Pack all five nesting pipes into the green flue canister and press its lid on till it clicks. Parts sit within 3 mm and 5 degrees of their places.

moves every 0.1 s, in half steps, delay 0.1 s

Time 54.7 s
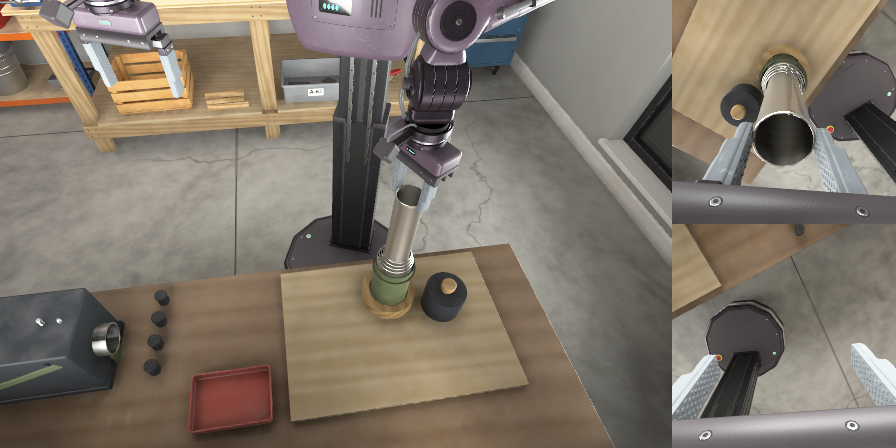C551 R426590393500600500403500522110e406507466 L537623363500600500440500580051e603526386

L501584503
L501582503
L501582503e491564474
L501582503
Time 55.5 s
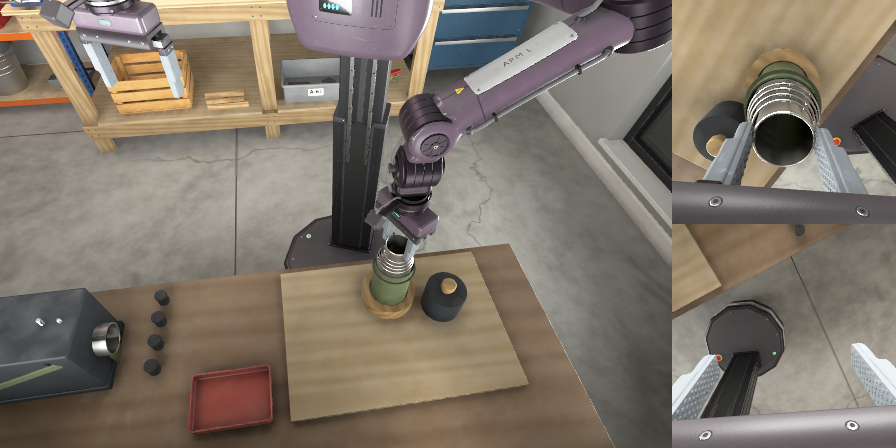C551 R427590393500600500403500522110e406507466 L537657363500600500440500580051e597546377

L501510503
hold
hold
hold
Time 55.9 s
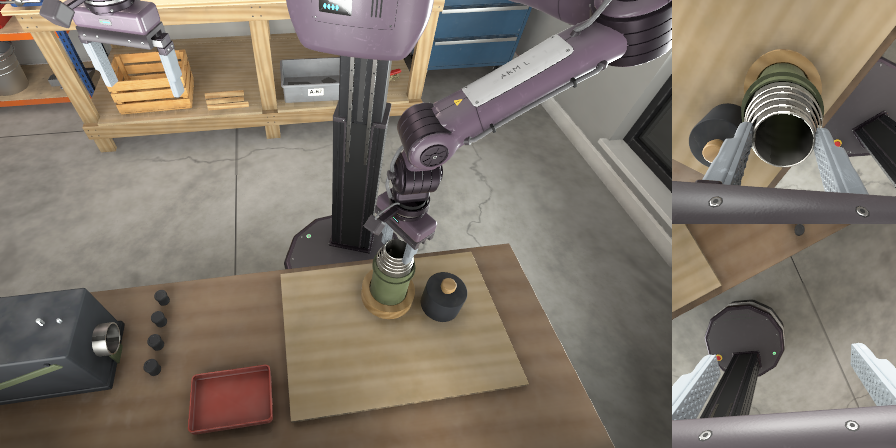C551 R427590394500600500403500522110e406507466 L537661363499600500440500580051e598550377

L501502503500500500514
L501502503500500500513
hold
hold
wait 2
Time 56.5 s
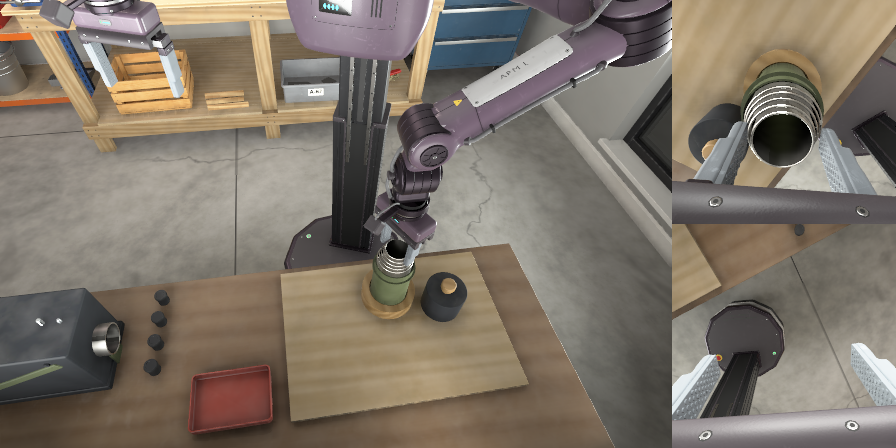C551 R426590393500600500403500522110e406507466 L537661363500600500440500580064e598550377

hold
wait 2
L501482503
L504464501500500500490
L513446500
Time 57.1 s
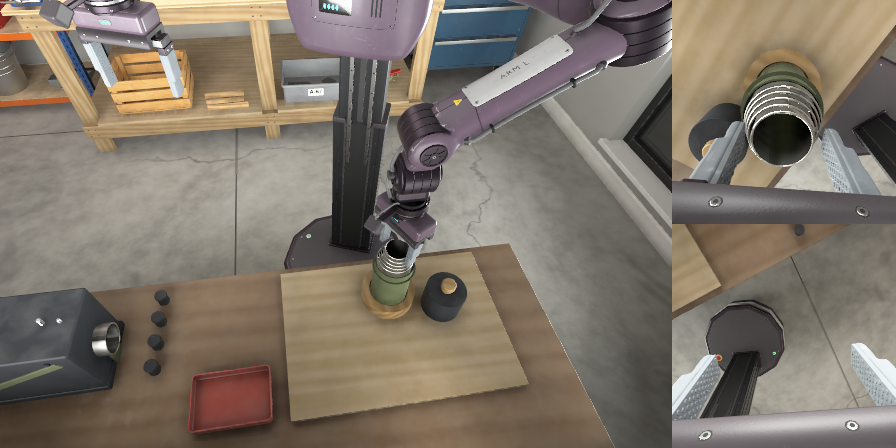C551 R426590393500600500403500522110e406507466 L537661363500600500440500580064e598549377

L528438498
L559458493
L586486485
L600500483
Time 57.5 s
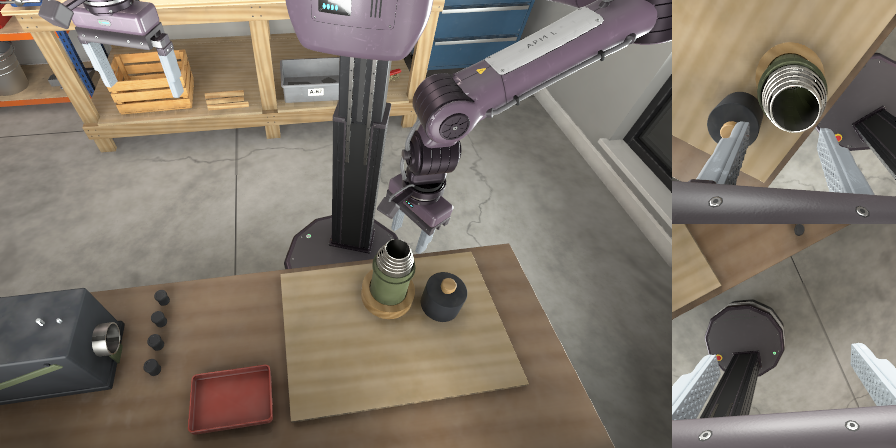C551 R426590394500600500403500522110e406507466 L544649362500600500440500580054e607544381

L598504482e568520544
L584524486e557536539
L566548491e533540523
L535572494e510542503
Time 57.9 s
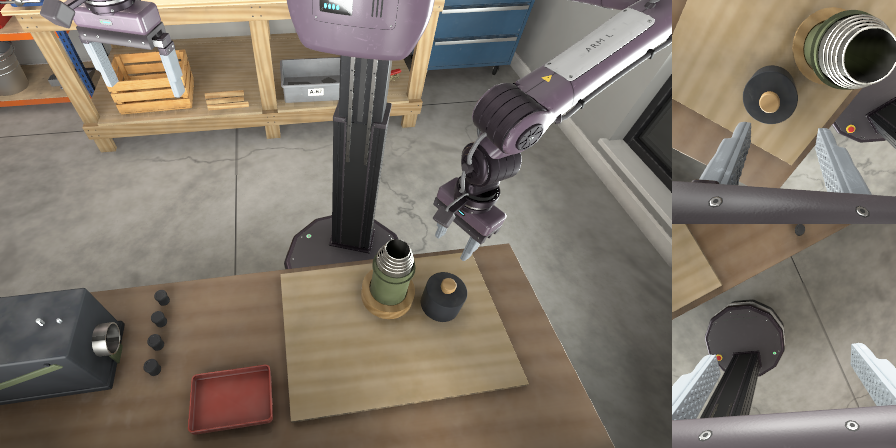C551 R427590393500600500403500522110e406507466 L564651358499600500440499580054e622549392

Re502498492 L511588499e488548486
L499592502
L497584501
L499562502
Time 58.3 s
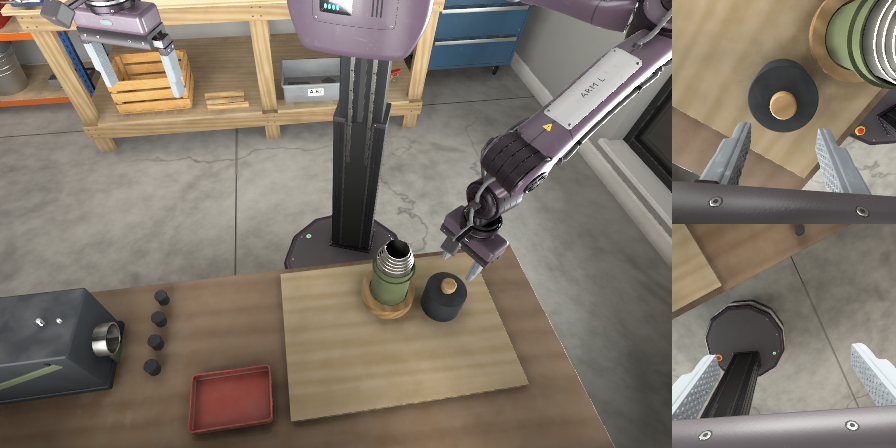C551 R427590393500600500403500522110e406507466 L569667358500600500440499580054e621559390

L499540502
L499518502
hold
L499498502
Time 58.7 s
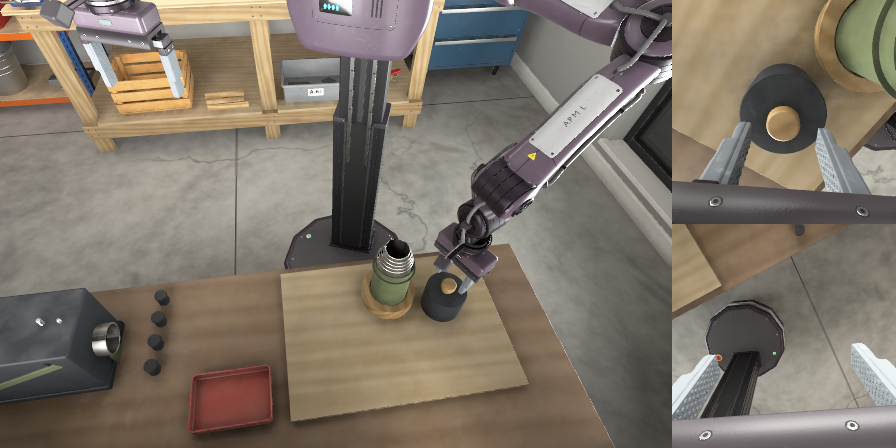C551 R427590393500600500403500522110e406507466 L569680358500600500440500580054e618563388

hold
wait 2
L499498502
L497498501
hold
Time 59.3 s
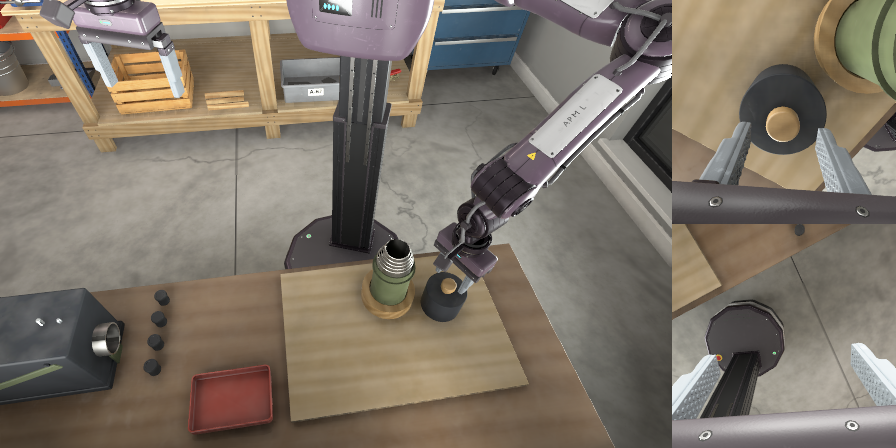C551 R427590393500600500403500522110e406507466 L569680357500600500440500580054e618563388

L499500502
hold
hold
L503508503
L503520503
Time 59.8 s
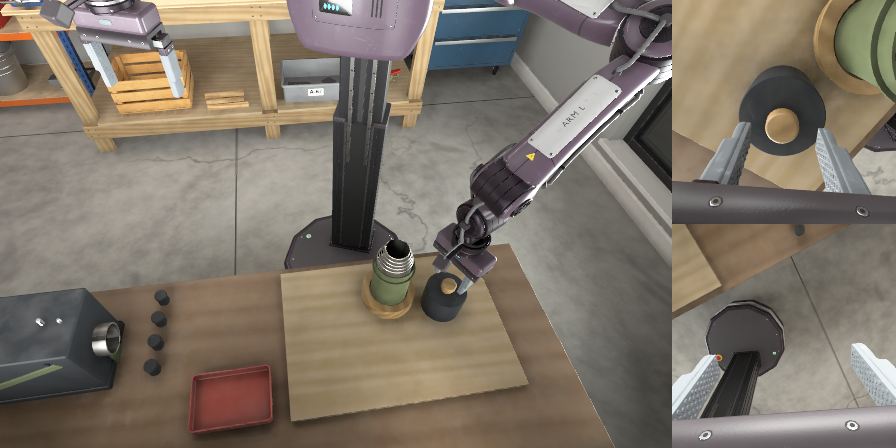C551 R427590393500600500403500522110e406507466 L568680357500600500440500580054e618564388

L503532503
L501536503
L501532503
L499524502e494524500
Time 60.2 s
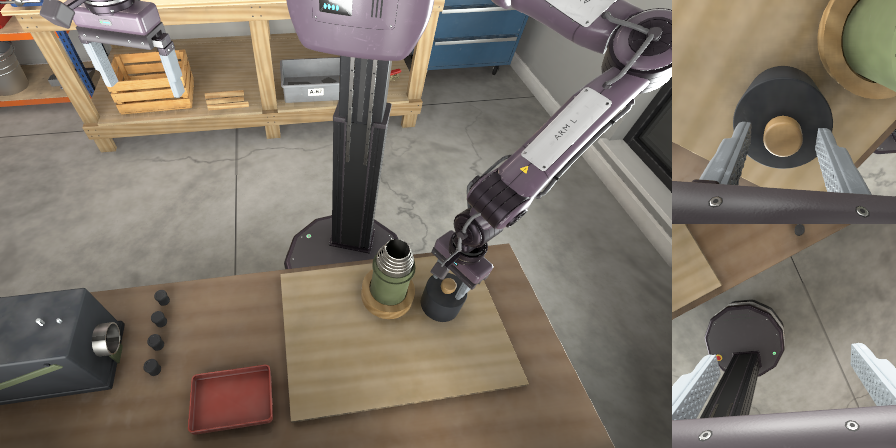C551 R427590393500600500403500522110e406507466 L569688358500600500440500580054e616567387

L499514502
hold
hold
L501498503500500500460
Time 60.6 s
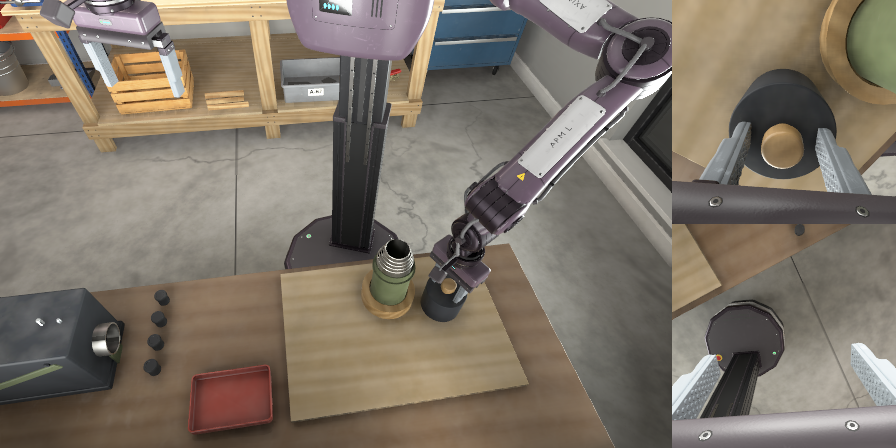C551 R427590393500600500403500522110e406507466 L569690358500600500440500580054e616570387

L501498503500500500460
L501498503500500500460
hold
L501498503500500500460
L499500502500500500469
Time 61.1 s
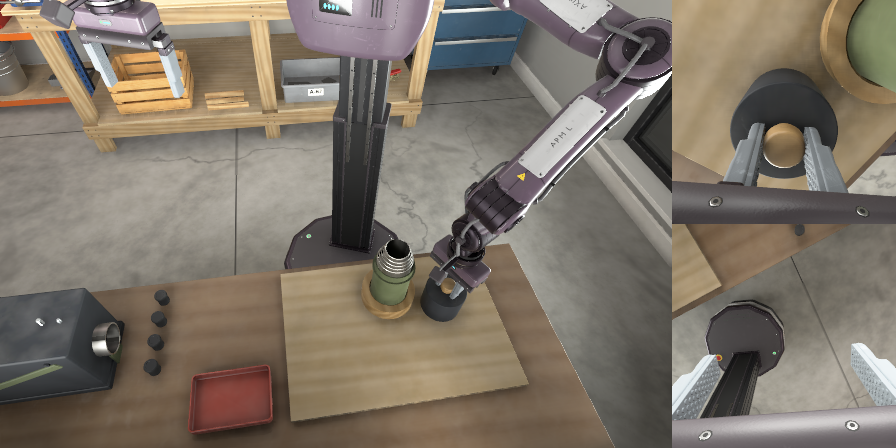C551 R427590393500600500403500522110e406507466 L569690358500600500440500580031e616570387

hold
hold
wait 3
L499484502
L499464502
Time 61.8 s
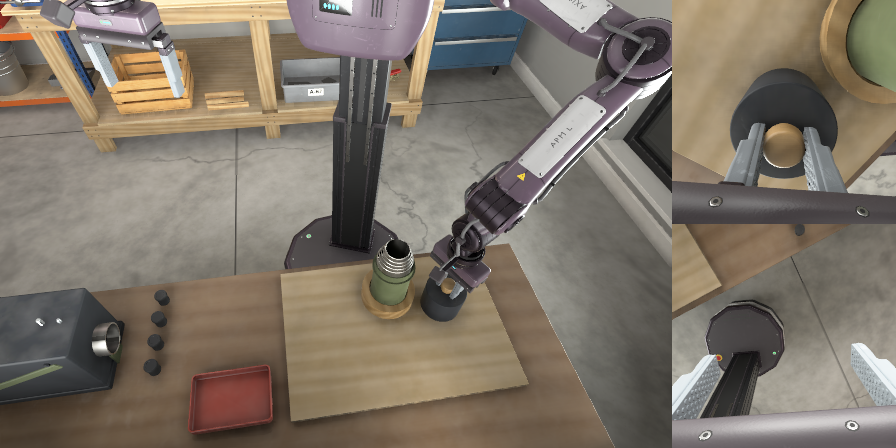C551 R427590393500600500403500522110e406507466 L569690358500600500440500580031e616570387

L502438501
L501416503
L501400503
L499392502e522456515
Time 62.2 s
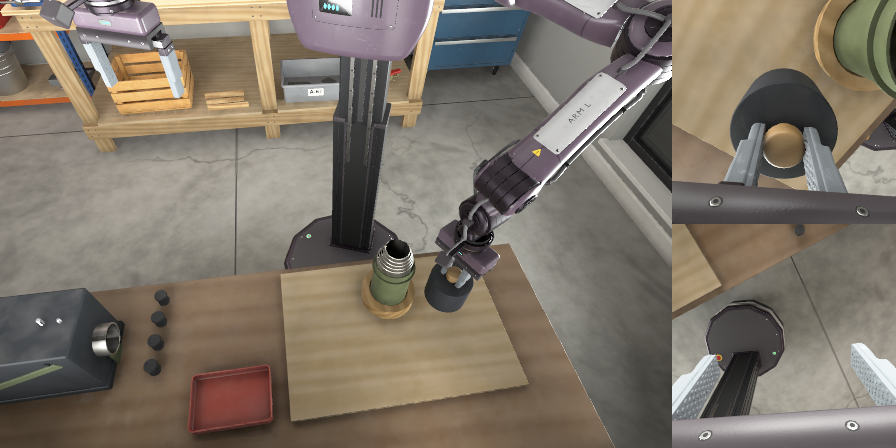C551 R427590393500600500403500522110e406507466 L569675358500600500440500580031e620565390

L493390502e517456512
L486392504e510462509
L470396508e495464496
L452404512e478458483
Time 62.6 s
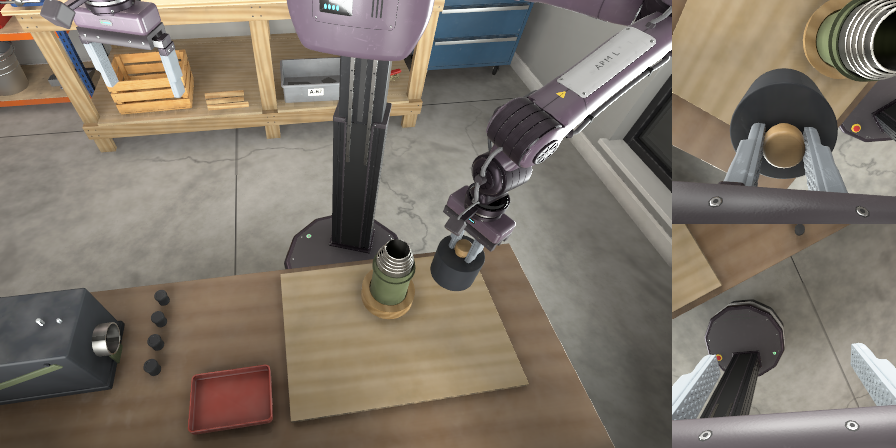C551 R427590393500600500403500522110e406507466 L568654358499600500440500580031e625556394

L428424516e452446464
L412450519e434448455
L406474519e427466452
L414492520e431488458
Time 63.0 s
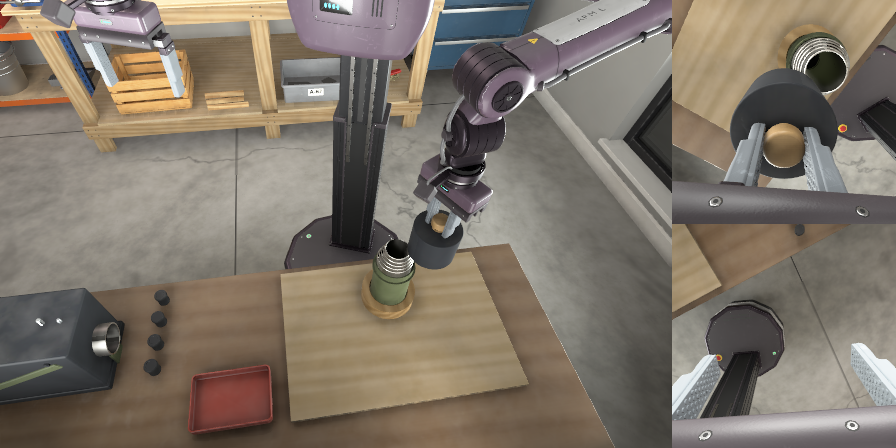C551 R427590393500600500403500522110e406507466 L551637361500600500440500580031e617545388

L436502516e449500470
L461506511e464502481
L482502505
hold
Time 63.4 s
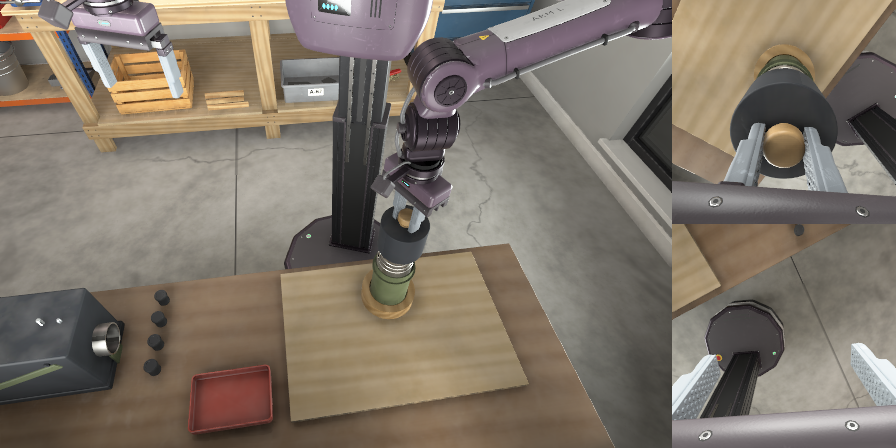C551 R426590393500600500403500522110e406507466 L538638363500600500440500580031e606544381

hold
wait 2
L501498503
hold
L503498503
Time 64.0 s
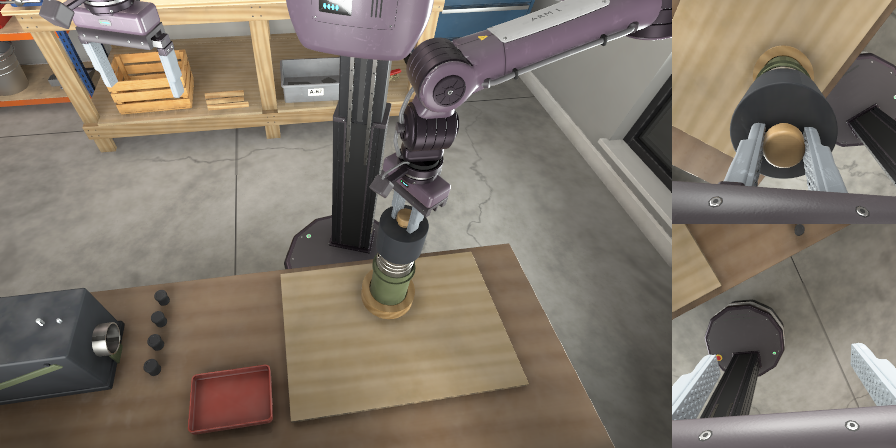C551 R426590393500600500403500522110e406507466 L538638363500600500440500580031e605544381

hold
hold
hold
L501514503
L499530502
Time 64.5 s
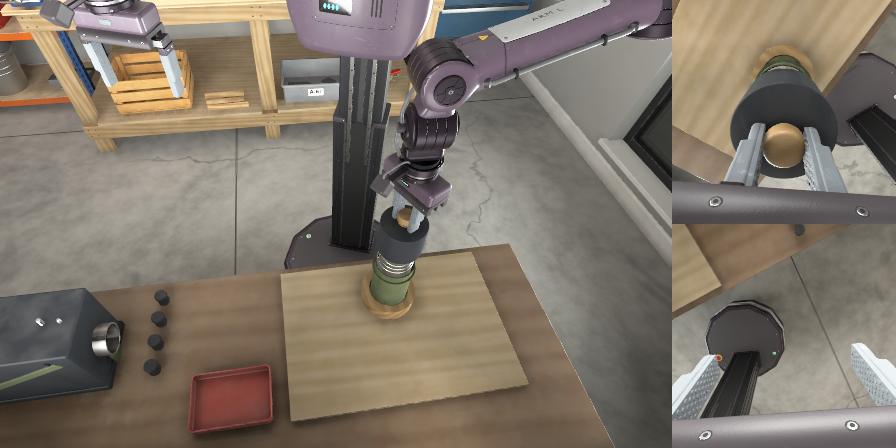C551 R427590393500600500403500522110e406507466 L538638363500600500440500580031e605544381

L499544502
L500550500
L502544501
L501532503
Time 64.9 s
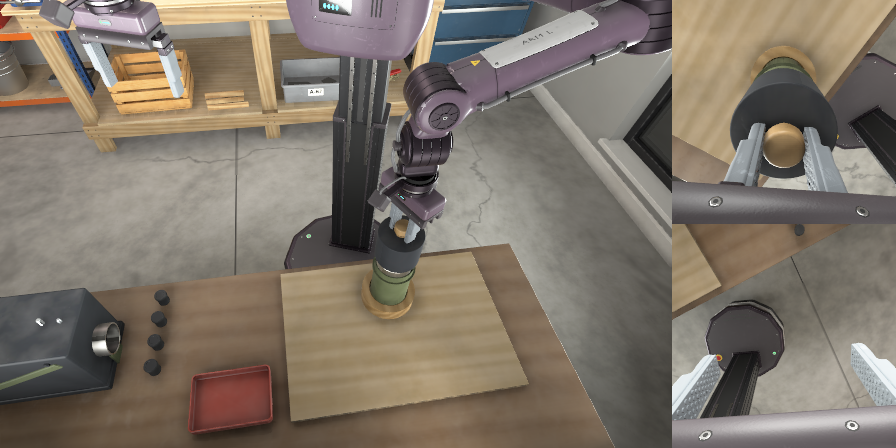C551 R426590393500600500403500522110e406507466 L538647363500600500440500580031e603548379

L501522503
L501516503
L501516503
L501516503
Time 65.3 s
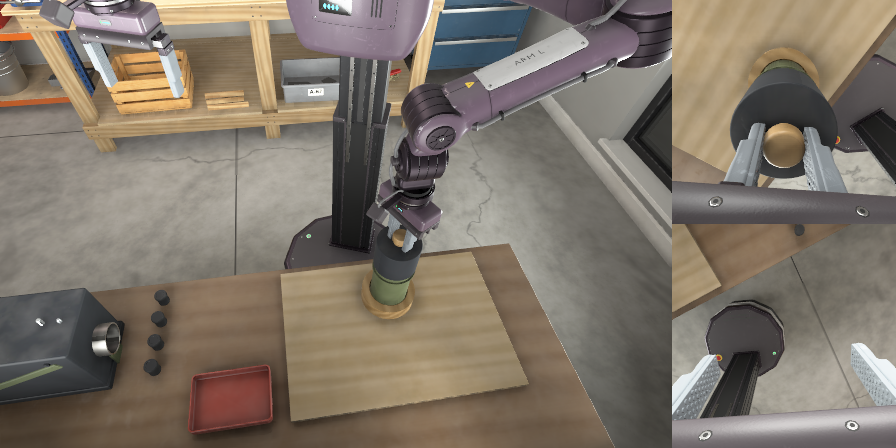C551 R426590393500600500403500522110e406507466 L538653363500600500440500580031e602552378

L501516503e493502496
Re502498492 L501516503
L501516503
L503520503
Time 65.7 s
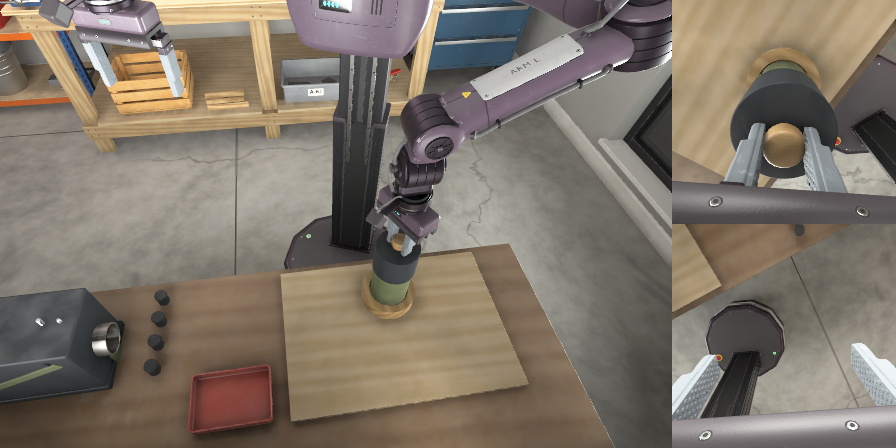C551 R426590393500600500403500522110e406506466 L538657363500600500440500580031e601553378

L501520503
hold
hold
hold
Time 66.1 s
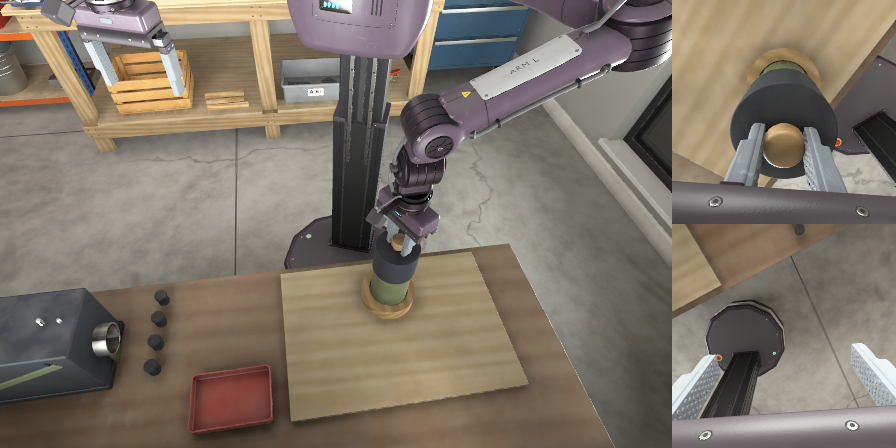C551 R427590394500600500402500522110e406507465 L538657363500600500440500580031e601553378

L501508503
L503498503
L501496503
hold
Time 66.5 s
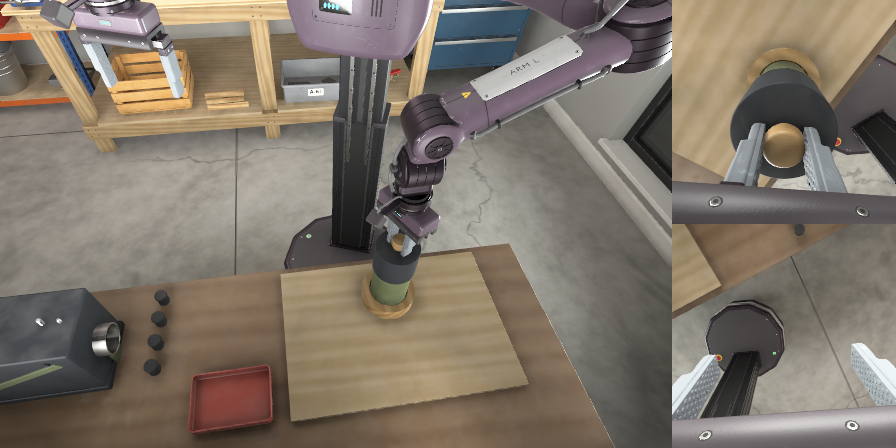C551 R426590393500600500403500522110e406507465 L538657363500600500440500580031e602553378

hold
hold
L501496503500500500525
hold
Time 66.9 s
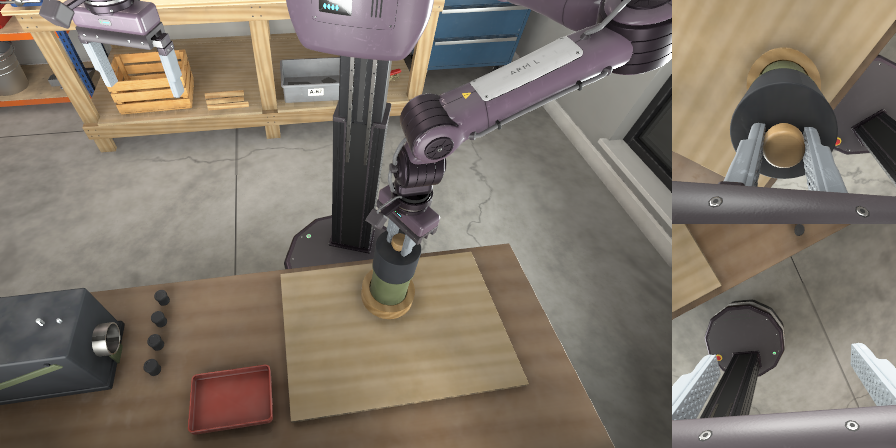C551 R427590393500600500403500522110e406507466 L538657363500600500440500580031e602553378

hold
hold
hold
hold
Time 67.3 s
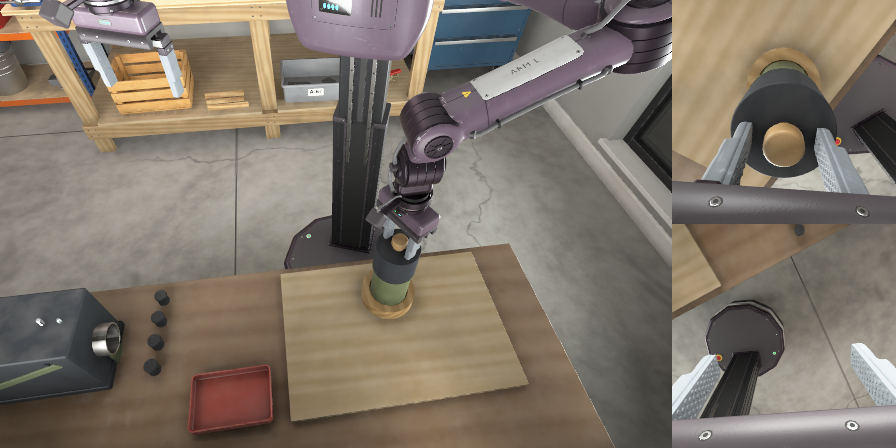C551 R426590393500600500403500522110e406507466 L538656363500600500440500580056e602553378

L501498503
L501488503e498488499
L501472503
L502450501
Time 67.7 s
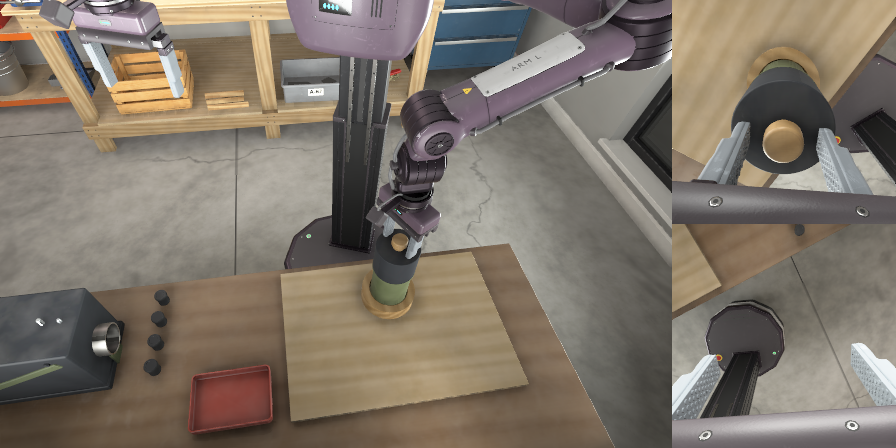C551 R426590393500600500403500522110e406507466 L538655363500600500440500580056e602552378

L501434503
L501428503
L501432503e501454509
L502446501e498454508
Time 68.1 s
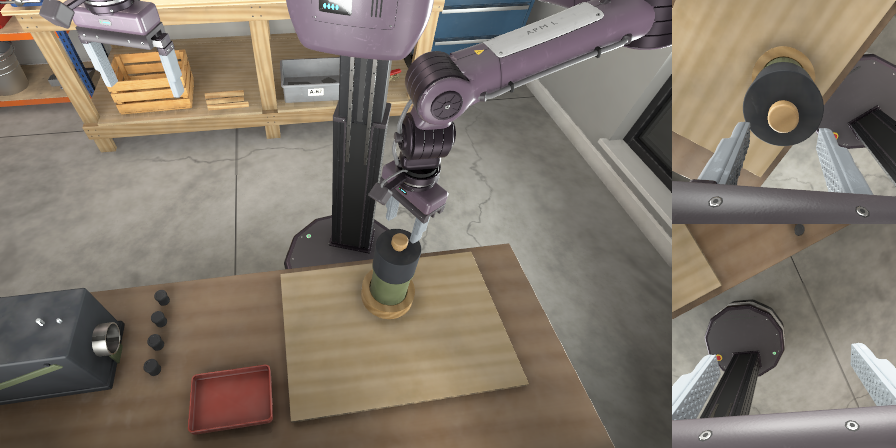C551 R427590394500600500403500522110e406507466 L538641363500600500440500580056e604546380

L501464503e498470506
L501482503e495484503
Le496496499
hold
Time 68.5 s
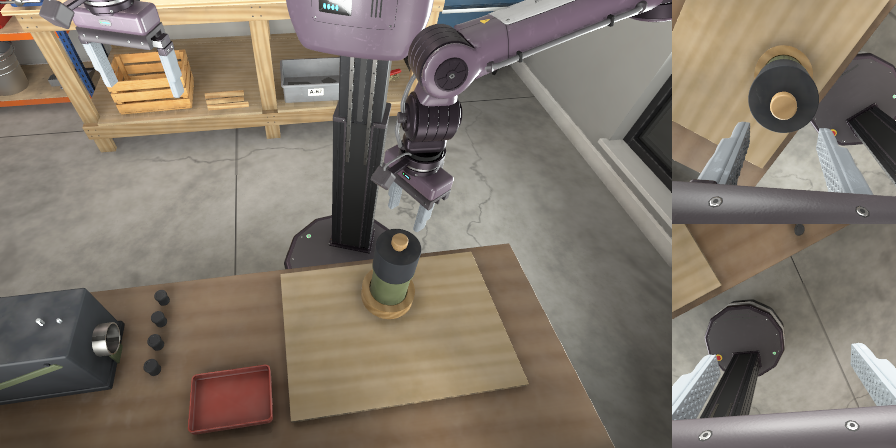C551 R426590393500600500403500522110e406507466 L538634363500600500440500580056e605539382

hold
hold
hold
hold
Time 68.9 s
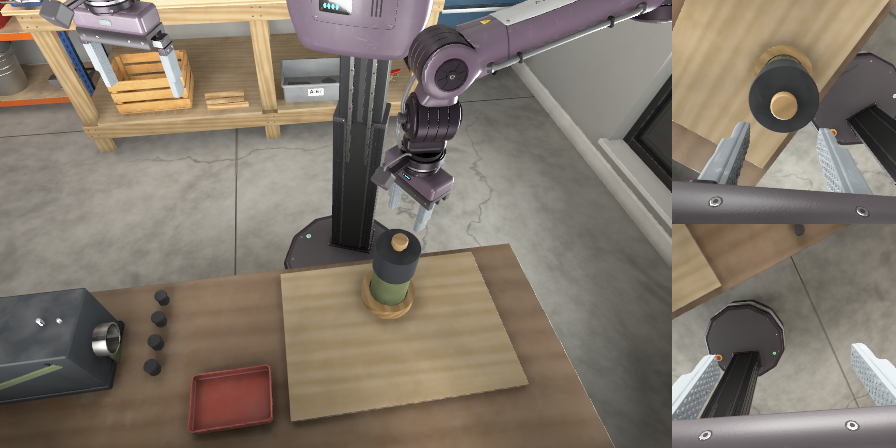C551 R426590393500600500403500522110e406507466 L538634363500600500440500580056e605539382

hold
hold
hold
hold
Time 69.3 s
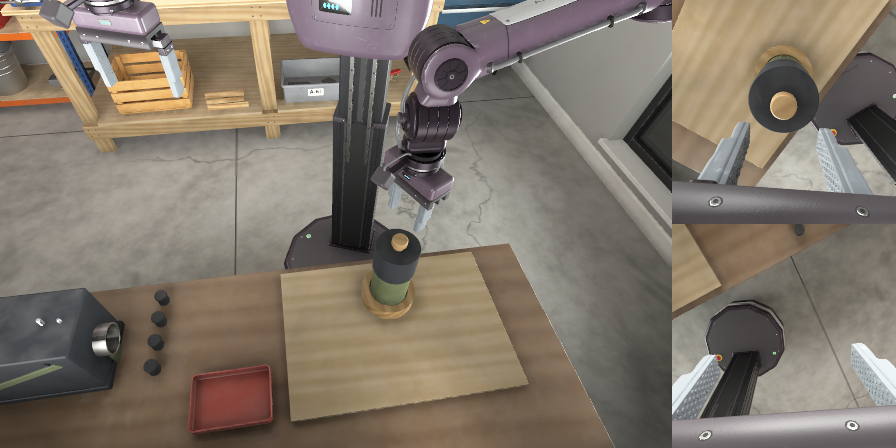C551 R426590393500600500403500522110e406507466 L538634363500600500440500580056e605539382

done
